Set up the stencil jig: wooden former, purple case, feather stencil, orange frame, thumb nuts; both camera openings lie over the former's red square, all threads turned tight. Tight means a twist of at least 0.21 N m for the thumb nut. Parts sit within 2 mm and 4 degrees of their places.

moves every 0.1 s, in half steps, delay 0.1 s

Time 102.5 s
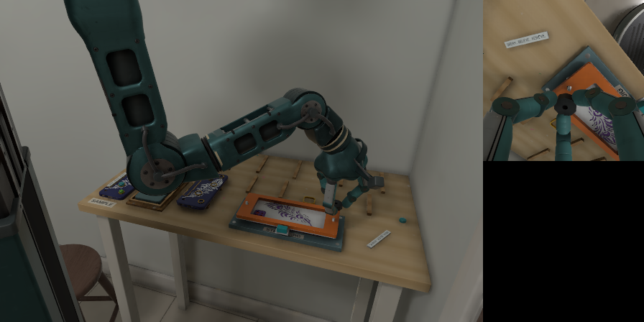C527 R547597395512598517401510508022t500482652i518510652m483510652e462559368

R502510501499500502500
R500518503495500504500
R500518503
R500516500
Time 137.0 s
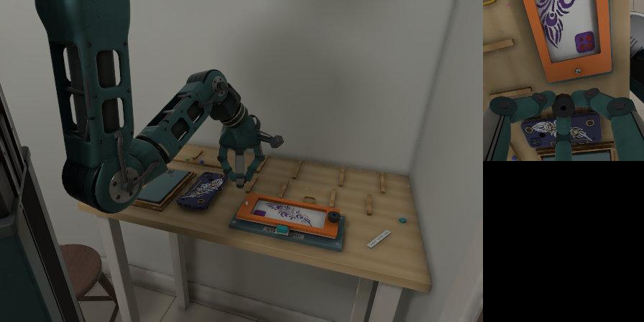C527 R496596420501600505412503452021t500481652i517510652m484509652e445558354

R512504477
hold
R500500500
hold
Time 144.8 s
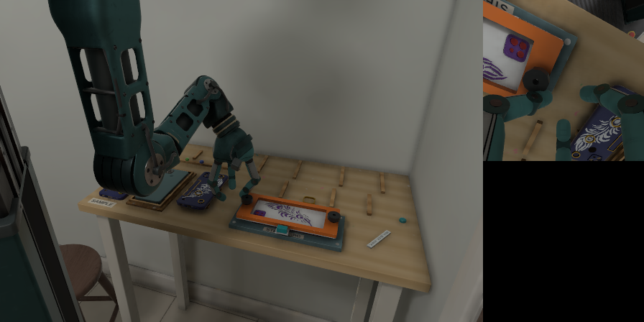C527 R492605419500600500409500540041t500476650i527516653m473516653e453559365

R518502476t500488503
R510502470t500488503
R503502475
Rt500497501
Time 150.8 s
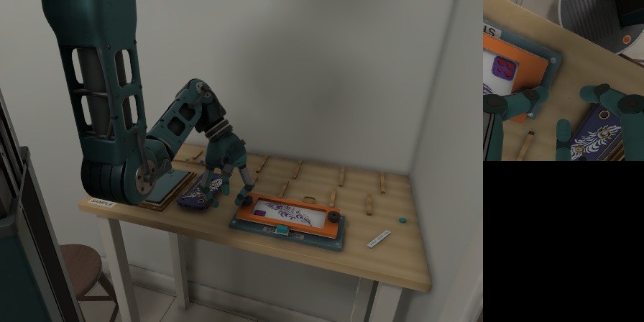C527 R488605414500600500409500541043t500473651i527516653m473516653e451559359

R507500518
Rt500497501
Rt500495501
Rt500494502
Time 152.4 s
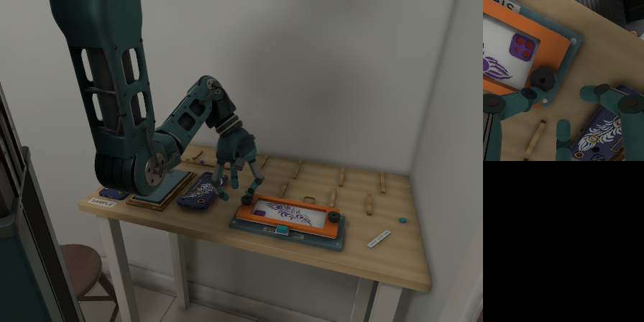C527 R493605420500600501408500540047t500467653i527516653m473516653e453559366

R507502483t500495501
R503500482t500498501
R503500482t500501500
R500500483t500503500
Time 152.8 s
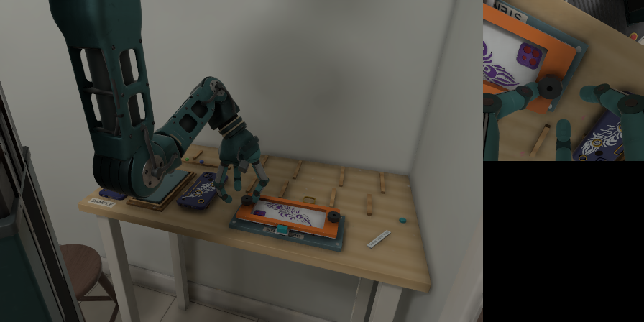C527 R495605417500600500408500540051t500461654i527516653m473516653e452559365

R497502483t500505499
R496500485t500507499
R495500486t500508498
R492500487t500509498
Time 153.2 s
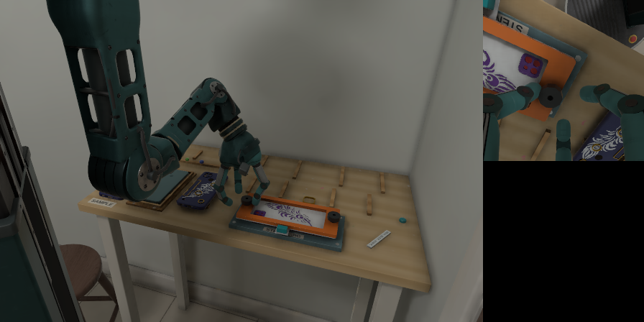C527 R496605414501600500409500540051t500462654i527516653m473516653e451559362

R489500487t500509498
R487500488t500510498
R484502488t500511497
R483502490t500512497
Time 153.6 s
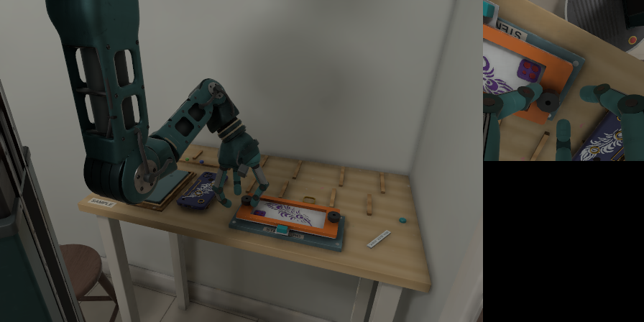C527 R495605413501600501408501540050t500463654i527516653m473516653e451559360

R480500493t500514496
R480500497t500515496
R480500503t500514496
R483500510t500513496
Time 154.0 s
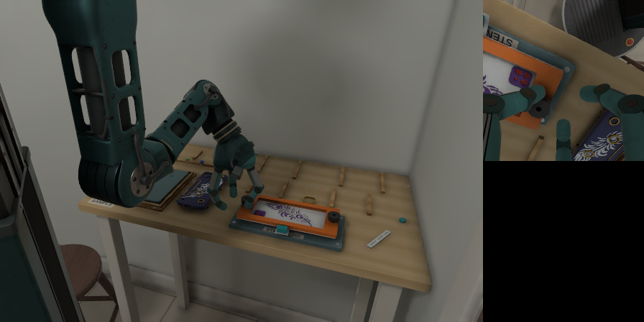C527 R492605410501600500409501541048t500466653i527516653m473516653e450559358

R485500514
R488500516
R490500510t500500501
R493500510t500495502
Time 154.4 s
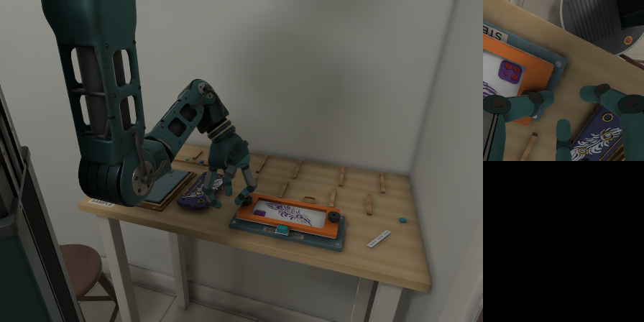C527 R489605412500600500409500541040t500478649i527516653m473516653e450559358

R496500509t500492503
R496500512t500492502
R498500513t500492502
R503500517t500492502
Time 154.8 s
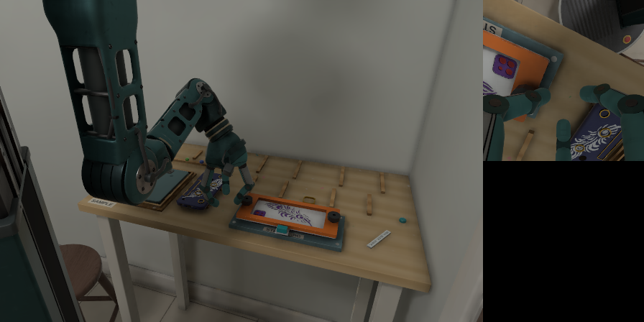C527 R488605414500600500409500541043t500474651i527516653m473516653e451559359

R505500516t500493502
R508500516t500493502
R513500517t500492502
R515502516t500491502
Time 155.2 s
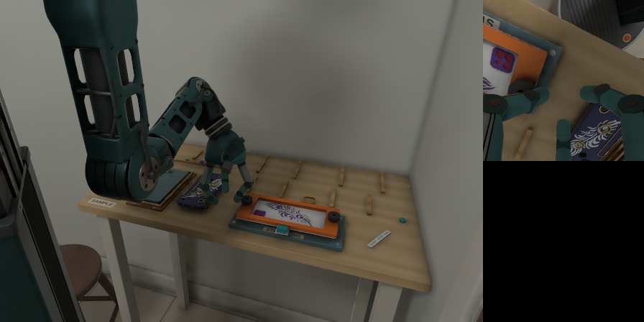C527 R487605416500600499409500541044t500472652i527516653m473516653e451559361

R518502513t500490502
R514502508t500490502
R516502505t500489503
R519502501t500488503
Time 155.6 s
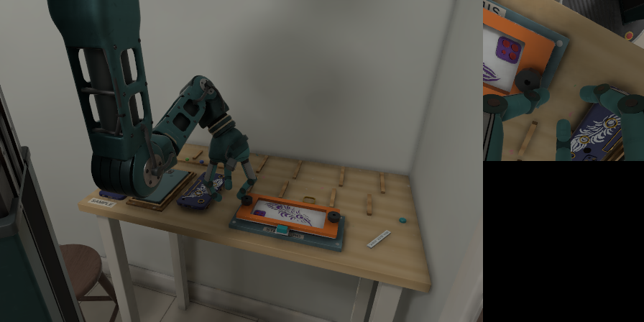C527 R489605419500600500409500541044t500472651i527516653m473516653e452559364

R501500498t500487503
Rt500485503
R498504493
hold
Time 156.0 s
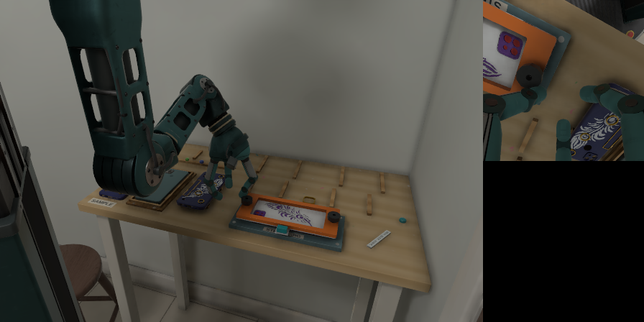C527 R489605420501600500408500540046t500468652i527516653m473516653e452559365

hold
Rt500490502
hold
R504500491
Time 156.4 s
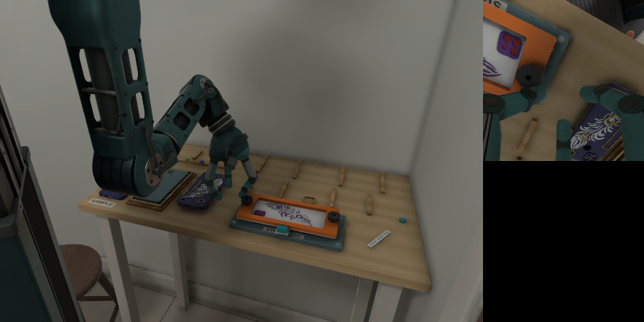C527 R489605420501600500408500540047t500468652i527516653m473516653e453559365

R503492490
R504484491
R503478490t500492502
R503482490
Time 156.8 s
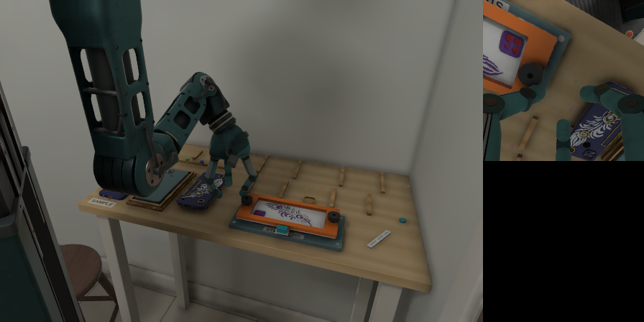C527 R490603420500600501408500540048t500466653i527516653m473516653e453559365

Rt500495502
Rt500504500
Rt500508498
Rt500508498
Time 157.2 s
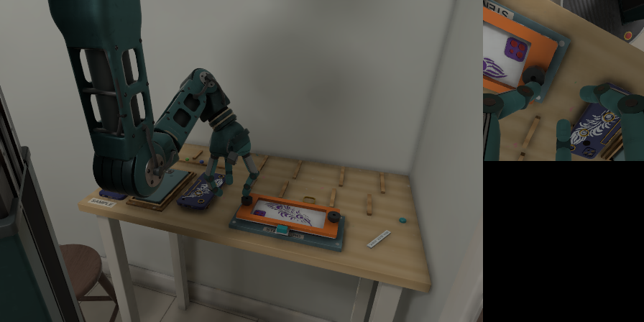C527 R490601418500600500409500540051t500461655i527516653m473516653e453559365

hold
R506500495500494500500t500503499i499500500m501499500
R523498482500480500500t500507497i492495497m509495497
R541498471500466500500t500502500i499499500m501499500
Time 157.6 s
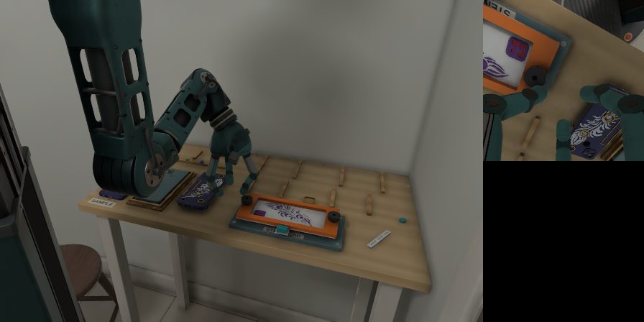C527 R491601418500600500407500538045t500469652i527515652m473516653e452559365

R548500465500460500500t500504499i495497498m505497498
R541502471500452500500t500512496i486492494m514492494
R522500484500436500500t500500501i500500501m501500500
R508502496501428498500i505503503m496502503
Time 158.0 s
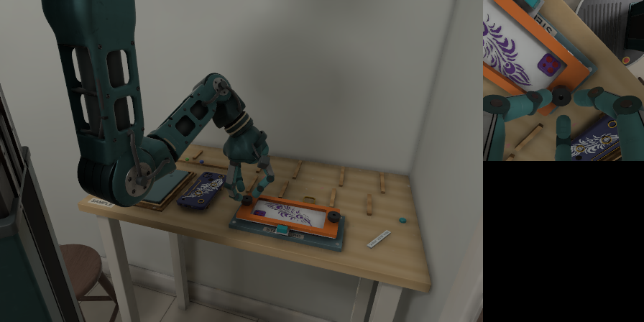C527 R499601412499600500400499507023t500479650i516509649m484509649e449559359

R500510500501438498500t500493503m491505504
R498516499500452500500
R500520500500460500500i501501500
R501518498500466500500t500505500i495497500m504497500
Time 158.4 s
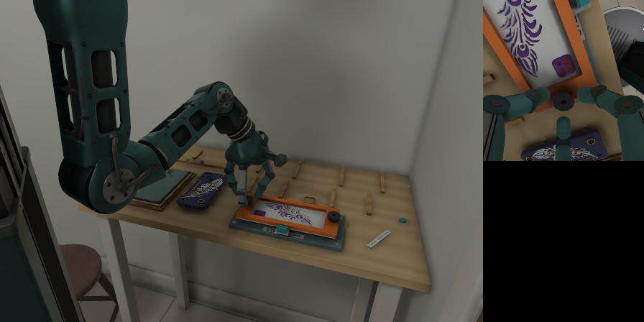C527 R499603412499600500406499466039t500472653i524514653m476514653e445558354

hold
Rt500506500
Rt500505500i495497500m505497500
Rt500505500i495497500m505497500
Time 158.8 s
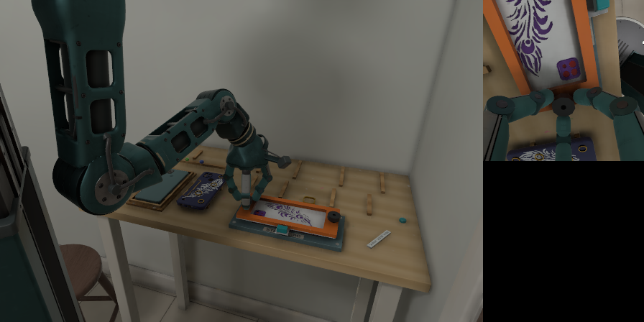C527 R500605412500600500410500456028t500478653i519511653m480511653e443558353

Rt500501500i495497500
R499500502500512500500t500502499i498499499m501499499
R499500502500538500500t500511495i487492492m512493493
R499502502500562500500t500522488i474485482m525485483
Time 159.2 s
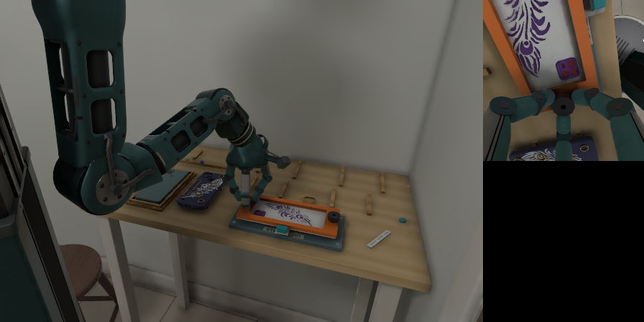C527 R500605412500600500409500458024t500479653i518510654m483510653e443558353

R500500500500574500500t500531482i464479471m534480473
R499498502500576500500i465480472
R502498501500576500500i466480473
R502498501500574500500t500529483m532481475
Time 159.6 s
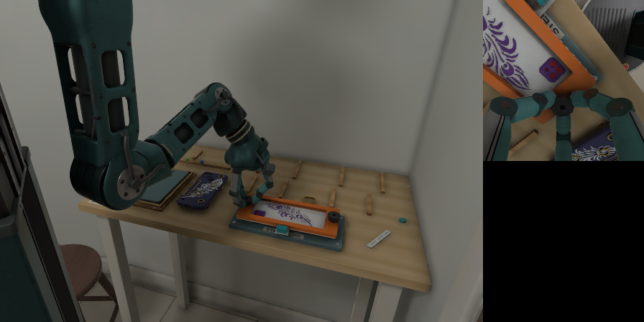C527 R499605412499600500400499504019t500481652i515509652m485509651e448559357

R500498500500574500500
R500498500498564499500
R501498498497538500500
R501498498499514502500
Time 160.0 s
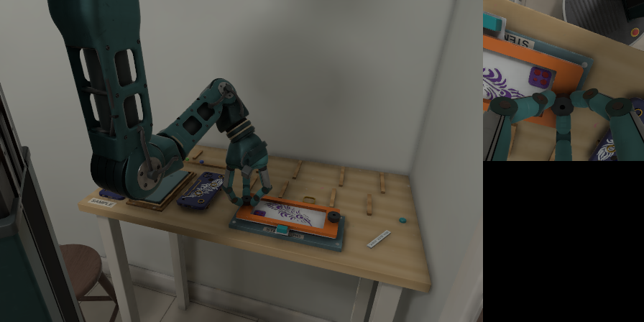C527 R499605412500600500414500551019t500481652i515509652m485509651e452559364

R501498498
hold
Rt500519491i479487487m521488487
R501498498500502500500t500503499i496498499m504498499
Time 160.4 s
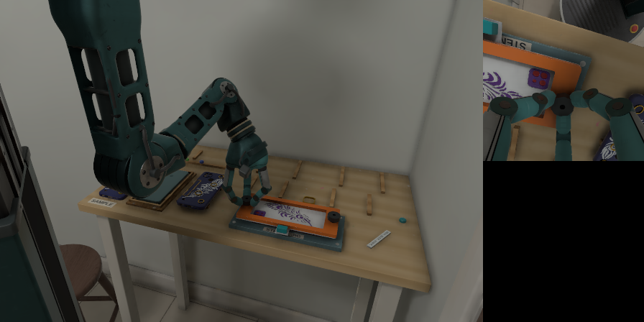C527 R499605412500600500417500555020t500481652i515509652m485509651e453559365

Rt500499500i501500500m499500500
Rt500499500m499501500
R501500498500502500500t500499499i501501499m499501499
Rt500498499i501501499m499501499
Rt500493500i507504500m494504500
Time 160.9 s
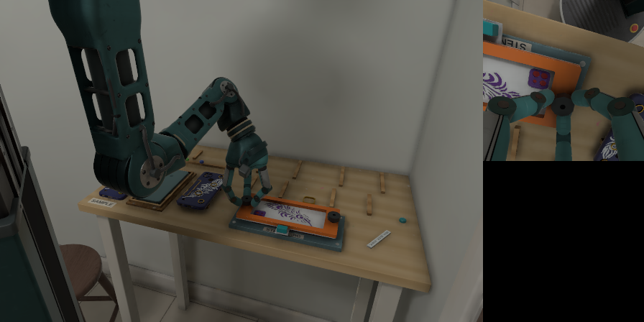C527 R499605412500600500417500556024t500478653i517510653m483510652e453559365

Rt500494500i508504500m493504500
Ri506503500
Ri502501500
hold
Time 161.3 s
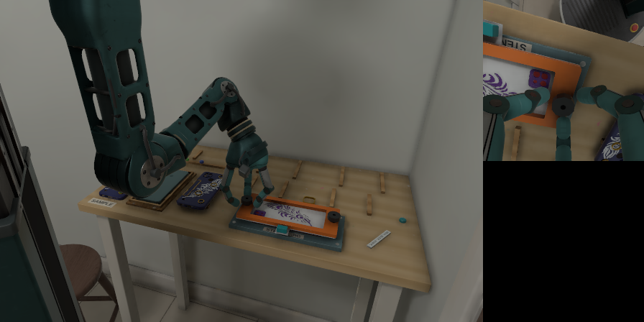C527 R500605412500600500417500556039t500472652i524514652m476514652e453559365

R500492500501500498500t500495500i504502500m496502500
R503470500506500495500t500489500i509505500m491505500
R511448498513498485500t500485500i514508500m487508500
R528436496524498470500t500483500i516509500m485509500
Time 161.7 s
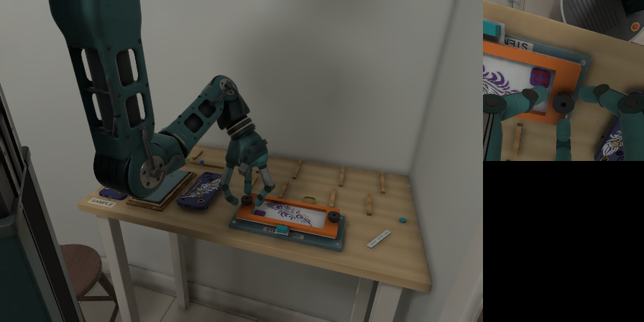C527 R500603412501600501417500556048t500467652i528516652m472516652e453559365

R547426497529498464500t500482500i516509500m484509500
R563412499519500474500t500485500i514508500m486508500
R566410501508502486500
R558426502501504491500
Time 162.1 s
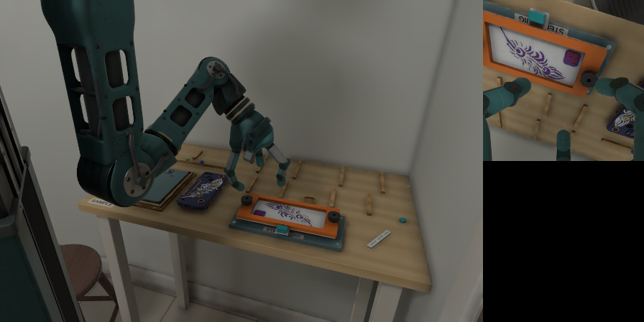C527 R507590412519597517417507556085t500448652i544525652m456525652e450559360

R539450501
R517474500
R504492498501500498500
hold
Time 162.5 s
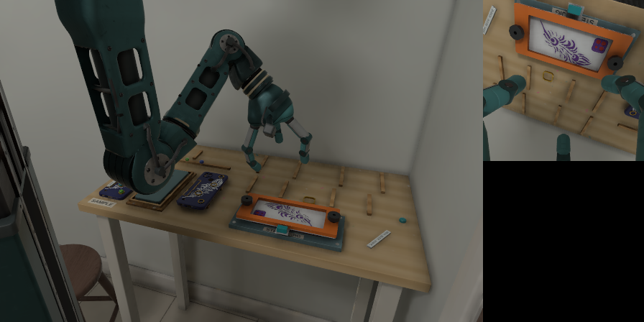C527 R518576412524595518419510557099t500442652i550529652m450529652e455559368

hold
R495502511497486498500t500505500i496498500m504497500
R489504519494472495500t500511500i491495500m509495500
R487506525492462494500t500512500i489494500m511494500
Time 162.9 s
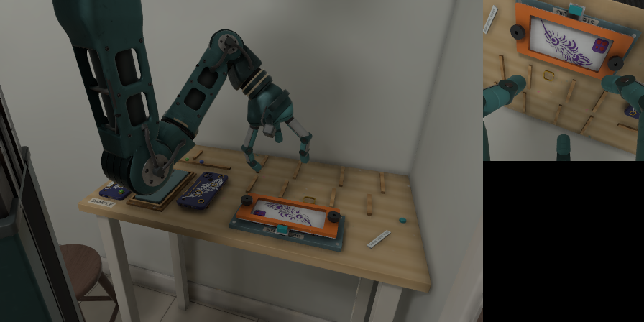C527 R517576412525595518419510557099t500442652i550529652m450529652e455559367

R487506525492458494500t500511500i489494500m511494500
R485506524492458494500t500511500i490494500m510494500
R483508520493458492500t500512500i490494500m510494500
R481512516493458492500t500512500i490494500m510494500
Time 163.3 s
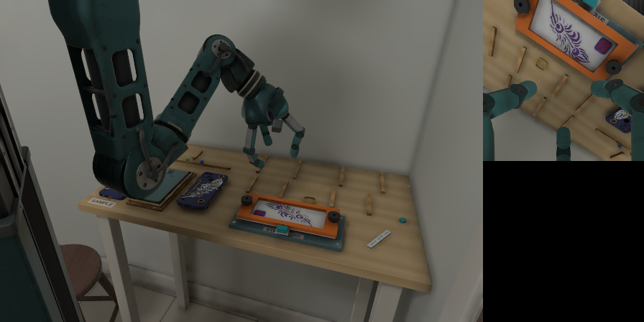C527 R515577417524595519407517532073t500456652i539523652m461522652e452559364

R479516509493458492500t500511500i490494500m510494500
R478520506490458497500t500504499i495497499m505497499
R479524502486462502500t500513496i483490494m517490494
R481528499481466509500t500501500i498499500m502499500
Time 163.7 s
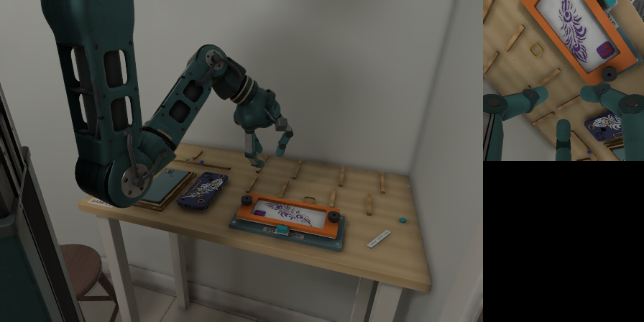C527 R511580420523595521403523502045t500470652i527516652m473516652e448559358

R482532494479470512500t500508498i491495497m509495497
R481534489479472512500t500496502i505503503m495503503
R479536482482474514500
R477538478485478514500t500495502
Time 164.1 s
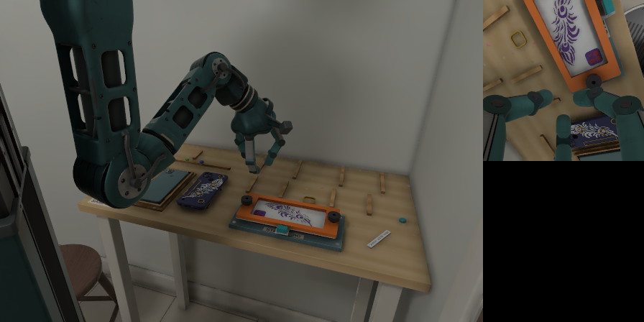C527 R506587419512599510404514474028t500477651i519511650m481511650e448559358

R476542475488480513500
R479548475490482510500
R482552477494486508500
R489554487496492505500
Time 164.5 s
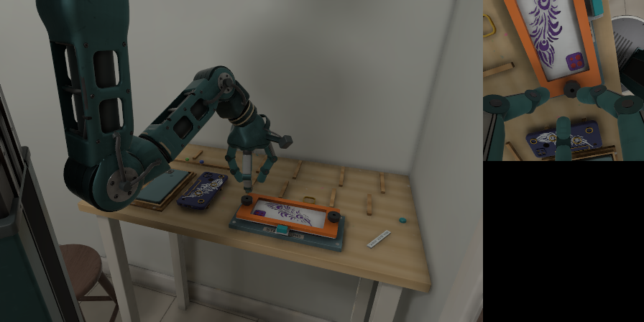C527 R501594414503600502408503460038t500472652i524514652m477513652e445558355

R496550495
R500532500
hold
hold
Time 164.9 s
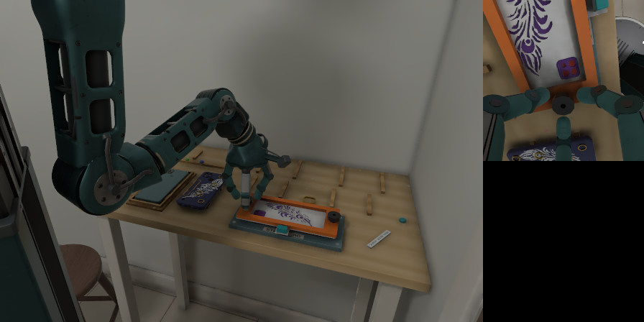C527 R499605412500600500410500456038t500472653i524514652m477513652e443558353

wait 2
Rt500503500i498499500m502499500
Rt500505500i496498500m504498500
Rt500505500
Rt500505500i496498500m504498500
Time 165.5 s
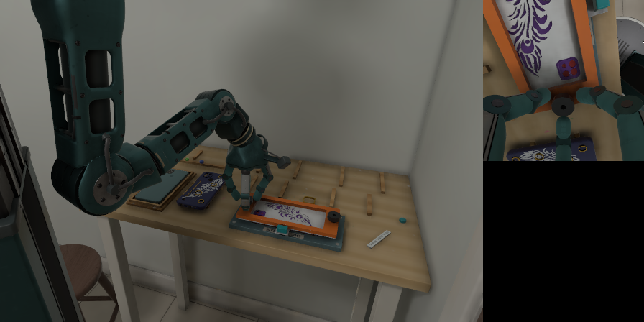C527 R499605412500600500410500456034t500475653i522513652m478513652e443558353

Rt500505500i496498500m504498500
R500500500500506500500t500505500i496498500m504498500
R500500500500530500500t500500499i496497500m504498500
R500500500500556500500t500499499i500500499m504498500
